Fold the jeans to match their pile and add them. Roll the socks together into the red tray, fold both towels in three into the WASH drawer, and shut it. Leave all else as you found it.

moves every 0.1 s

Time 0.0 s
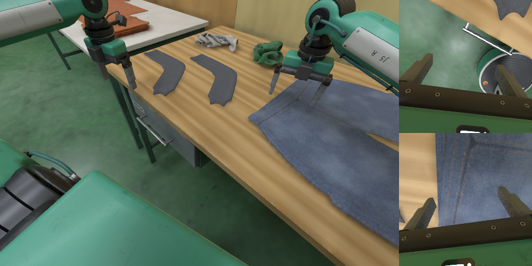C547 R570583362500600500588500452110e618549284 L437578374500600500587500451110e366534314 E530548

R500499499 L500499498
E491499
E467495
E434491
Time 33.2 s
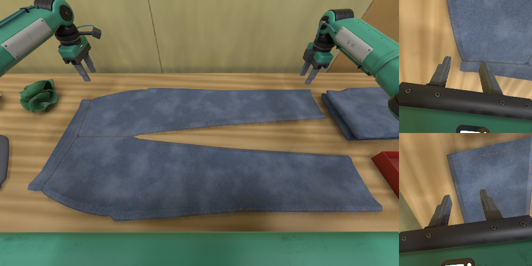C552 R611614412500600500501500400050e620562319 L394603400500600500501500400050e373558309 E500552

R499525503 L500543502
R500525503 L501542501e506515504
R500524503 L501540501501501501500
R500519502 L500531501
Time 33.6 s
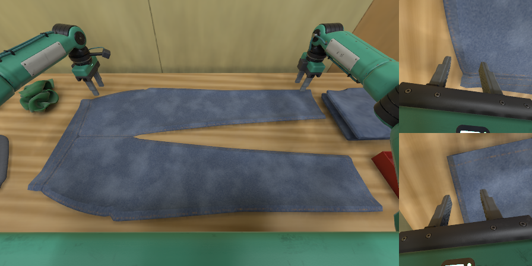C552 R611624414500600500501500400050e617566321 L394621401500600500501500400050e374565309 E500552

R500513500 L500523500500500500500
R500505499 L500510500
R500501499 L500503499
hold
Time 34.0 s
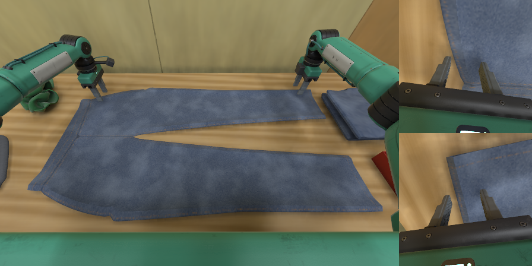C552 R611630415500600500501500400050e616568321 L394630402500600500501500400050e375568310 E500552

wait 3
L500498499
R499498498
hold
R500498498
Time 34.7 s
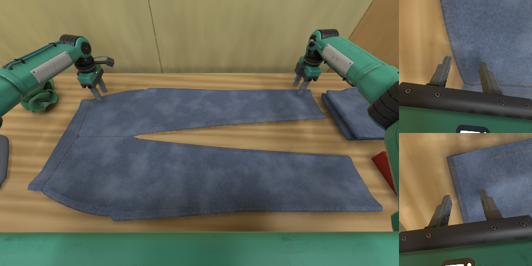C552 R611629415500600500501500400050e616568321 L394630402500600500501500400050e375568310 E500552

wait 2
R500501498 L501500499
R500503498 L501502499
R500506499 L500505499
R500507499 L500507499
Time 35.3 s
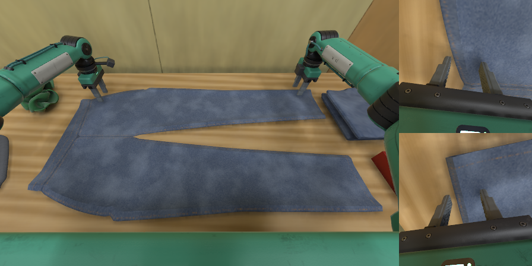C552 R611631415500600500501500400050e616569321 L394631402500600500501500400050e375569310 E500552

R499507498 L500508498
R500506498 L500507498
R500505498 L500505498
R500503499 L500503499
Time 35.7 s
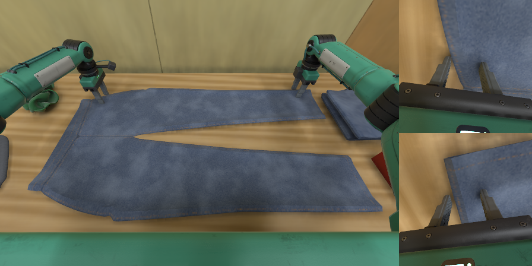C552 R611634415500600500501500400050e615570321 L394634402500600500501500400050e375570310 E500552

R500502499 L500503499
hold
hold
R500502496500500500497 L500503496500500500497
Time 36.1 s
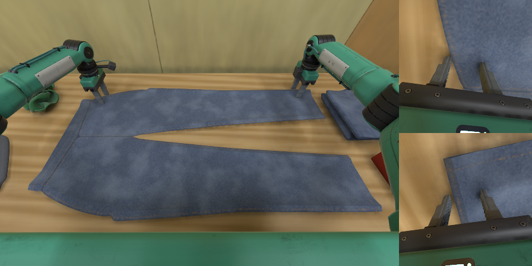C552 R611634415500600500501500400050e614570322 L394634402500600500501500400050e376570311 E500552

R500501493 L500503493
R500501492501500500497 L500502492501500500497
R500501492 L500502491
R501501491500500500497 L500502491500500500497
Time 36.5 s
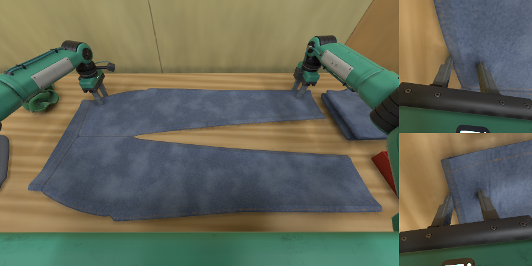C552 R611634413500600500501500400044e618570319 L394634400500600500501500400043e373570308 E500552

R500501491 L500502492
R500501492500500500497 L500502492500500500497
R501500492 L500501492
R500500494500500500497 L500501494500500500497
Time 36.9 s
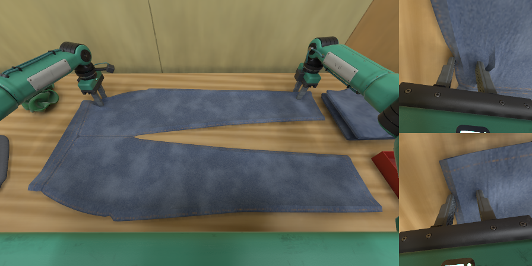C552 R611634410500600500501500400037e622571317 L394634397500600500501500400037e371570306 E500552

hold
R501501498500500500497 L500501498500500500497
hold
R501500499500500500497 L500501498500500501497
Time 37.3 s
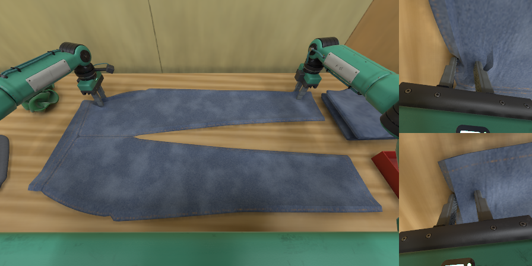C552 R611634410500600500501500400031e623571317 L394634397500600500501500400030e371570306 E500552

R501499499500500500490 L500500498500500501490
R500497499500500500490 L500498499500501500490
R500495498500500500490 L500496499500501500490
R500494498500500500491 L500495498500500500491
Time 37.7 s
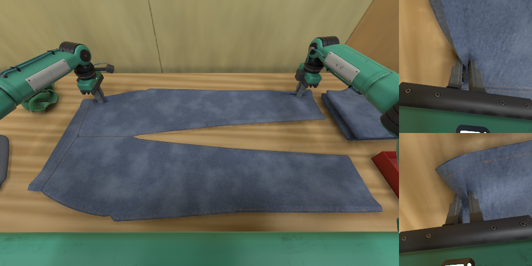C552 R611633409500600500501500400012e623570316 L394633396500600500500500400012e371570306 E500552

R500493498500500500494 L500494498500499500495
R500493498501500500495 L499493498
R500494498 L499494498
hold
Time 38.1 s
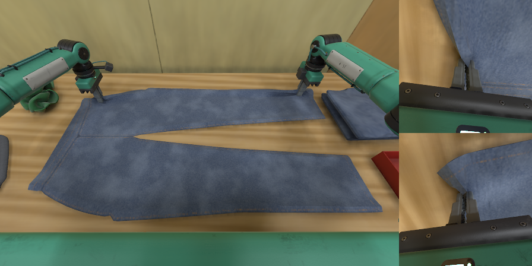C552 R611631409500600500501500400004e624569316 L394631396500600500501500400004e370569305 E500552

hold
R500499499500500500490
hold
L500499499
R501495499 L500496499
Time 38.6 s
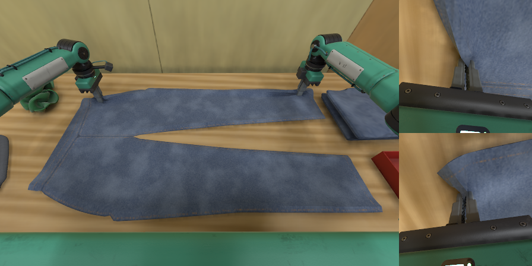C552 R611631409500600500501500400004e624569316 L394631396500600500501500400004e370569305 E500552

R501487498 L499490499
R501477496 L499482497
R501469494 L499475495
R501465492 L499472493e497487499
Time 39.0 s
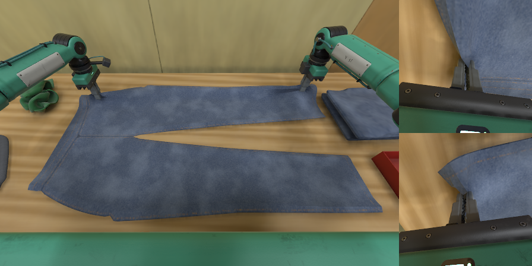C552 R611623408500600500501500400004e626566315 L394625395500600500501500400004e369567304 E500552

R501464490 L498471492
R501464488 L498471491
R502465487 L499471490
R501466485 L500472488
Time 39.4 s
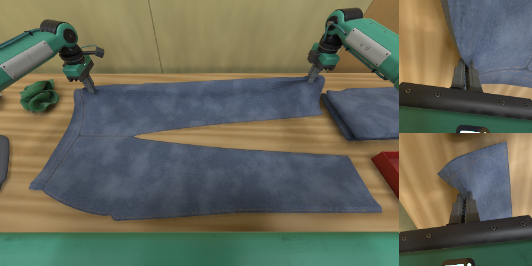C552 R611609404500600501501501400004e630560312 L394614392500600500501500400004e366562302 E500552

R501467482 L499473486
R501469479 L499474483
R501470477 L499475481
R501471475 L499476480
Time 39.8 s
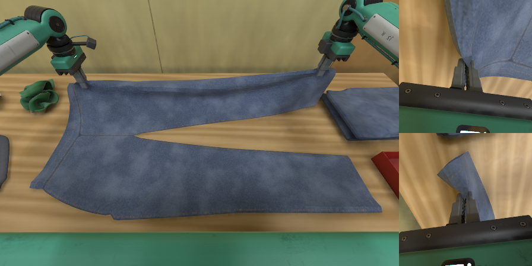C552 R612596396500600501501501400004e636556306 L394604385500600500501500400004e362559298 E500552

R501472474 L499477479
R501474472 L500478478e490491489
R501476471 L500479477
R501477470 L500481475
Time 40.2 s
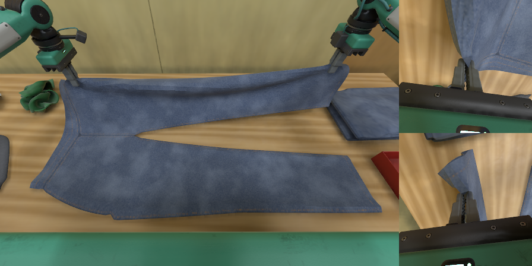C552 R612587387500600501501501400004e643553299 L394596378500600500501500400004e358556292 E500552

R501479469 L499484474
R500482467 L499486474500500500500
R500485466500500500500 L499487473501500500500
R501487465501500500500 L499488471502500500500
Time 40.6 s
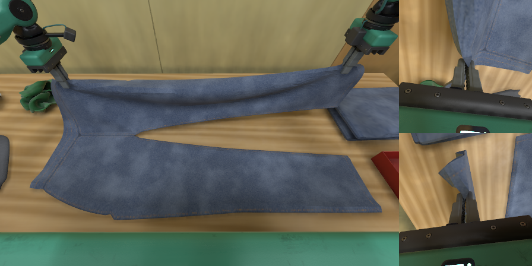C552 R612580374500600501501501400004e649552290 L394590368500600501501501400004e353555284 E500552

R501488465502500500500 L499490471502500500500
R501490465502500500500 L499491472502500500500
R500492468502500500500 L500493474
R501494472 L500495477501500500500
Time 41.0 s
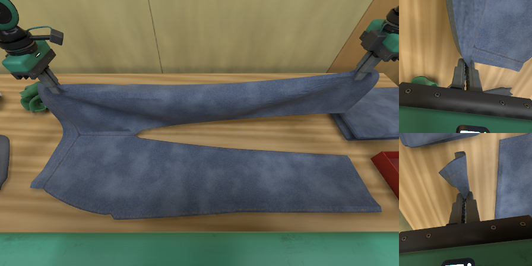C552 R612575359500600504501504400004e655552280 L394586356500600504501504400004e348555275 E500552

R501496478501500500500 L499497482501500500500
R500497484 L499498488
R500498492 L499499494
L500499498500500501500
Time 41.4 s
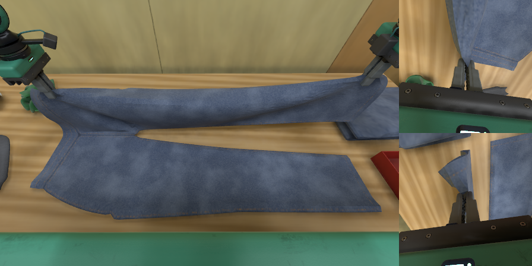C552 R612574353500600505501505400004e657553275 L394586351500600505501505400004e346555271 E500552

L499499499
hold
hold
hold
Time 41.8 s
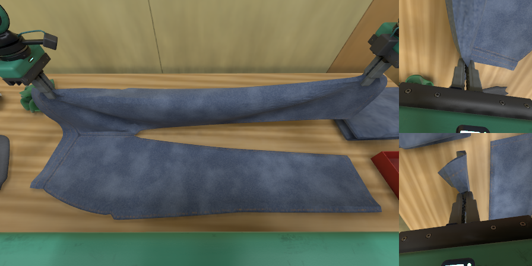C552 R612575353500600505501505400004e657553275 L394586350500600505501505400004e346555271 E500552

hold
R501499500 L499498500
R501499502 L499498502 B498500500
R501499504 L499499504 B495500500
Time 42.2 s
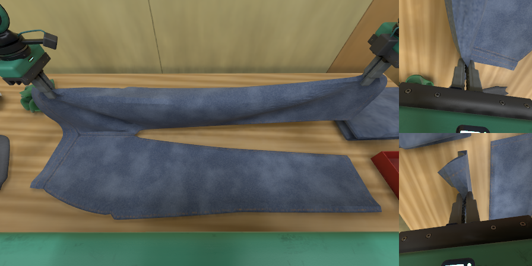C552 R612575353500600505501505400004e657553275 L394586351500600505501505400004e346555271 E500552

R501498505 L500499506 B493500500
R501498507 L500498507e504496508 B491500500
R500498510e495498511 L499498510 B489500500
R500499512e495497511 L499498512 B487500500
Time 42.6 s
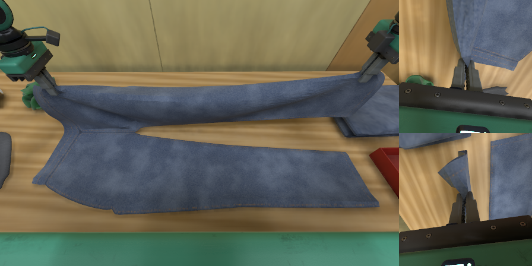C552 R612574357500600505501505400004e656552278 L394586354500600505501505400004e347553274 E500552

R501498513e494495512 L499499513 B486500500
R501499514 L499499514 B485500501
R501498515 L499499515 B484500501
R500498515 L499498515 B484500500
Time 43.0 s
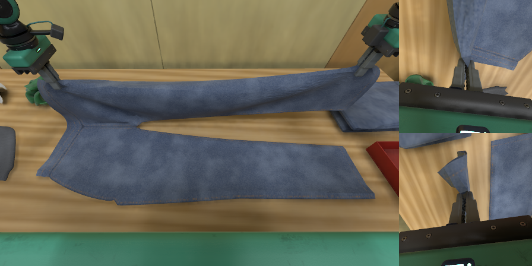C552 R612574363500600505501505400004e653550282 L394585361500600505501505400004e350553279 E500552

R500499514 L499499514 B484500500
R501499515 L499499515 B484500500
R501499514 L499499514 B485500500
R501499513 L499499513 B486500500
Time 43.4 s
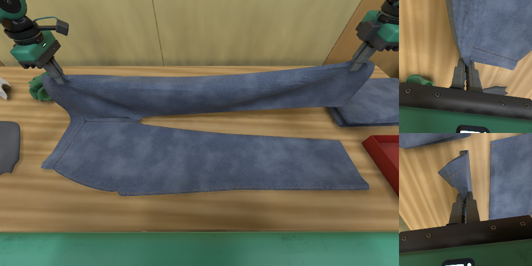C552 R612574369500600505501505400004e651550286 L394585366500600505501505400004e352553283 E500552

R500499511 L499499511 B488500500
R501499510 L499499510 B490500500
R501499508 L499499508 B492500500
R501499506 L500499506 B493500500
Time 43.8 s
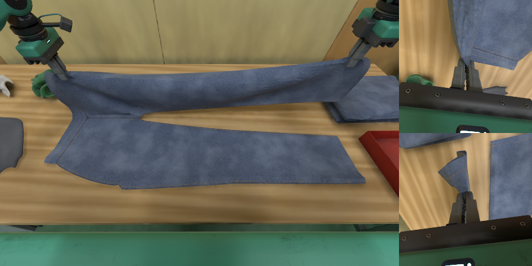C552 R612574374500600505501505400004e648550290 L394585371500600505501505400004e354553287 E500552

R501499503 L499499503 B496500500
hold
hold
hold
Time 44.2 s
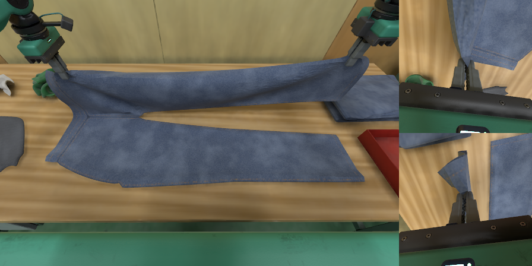C552 R612574375500600505501505400004e648549291 L394585373500600505501505400004e355553288 E500552

hold
hold
R500499498 L500499498500500500500
R500499499 L500499499
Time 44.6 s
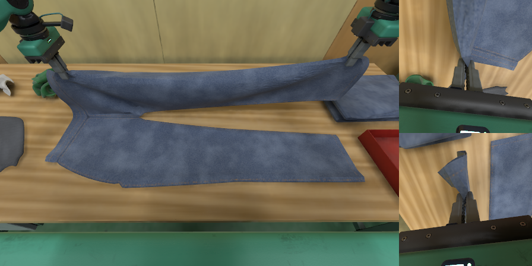C552 R612574375500600505501505400004e648549291 L394585373500600505501505400004e355553288 E500552

hold
hold
hold
hold
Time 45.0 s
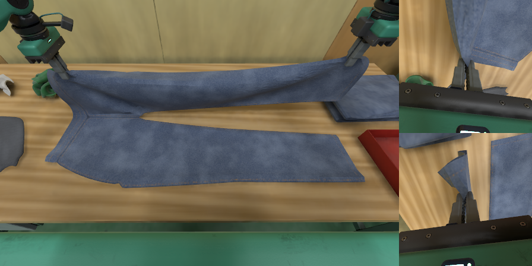C552 R612574375500600505501505400004e648549291 L394585373501600505501505400004e355553288 E500552

hold
hold
hold
hold
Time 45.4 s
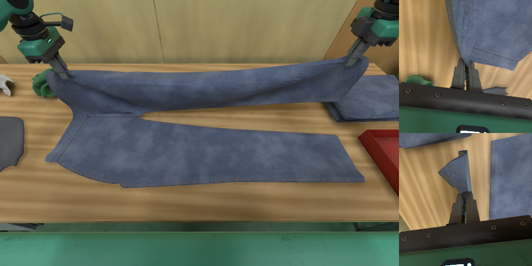C552 R612574375500600505501505400004e648550291 L394585373501600505501505400004e355553288 E500552

hold
hold
hold
hold
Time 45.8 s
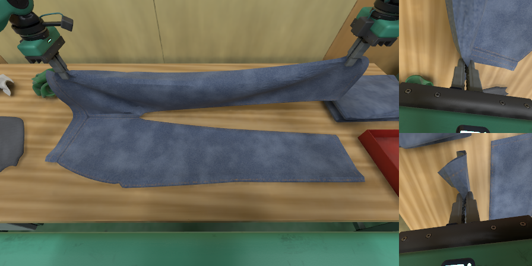C552 R612574375500600505501505400004e648550291 L394585373501600505501505400004e355553288 E500552

hold
R501503492502500500500 L499499492502500500500
R501507484503500500500 L499500485503500501500
R502511476505500500500 L499500477505500501500
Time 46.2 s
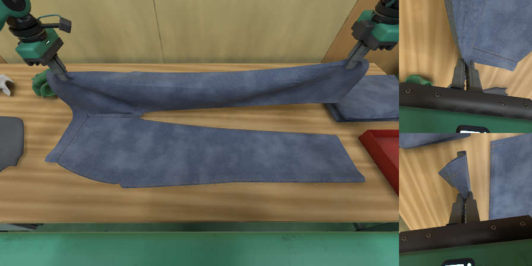C552 R612575372500600507501507400004e650551288 L394586370500600507500507400004e353554285 E500552

R502514472506500500500 L500501474506500500500
R502516471506501500500 L500504472507500500500
R501517472506500500500 L499505472507500500500
R501519473507500500500 L499507471507500500500
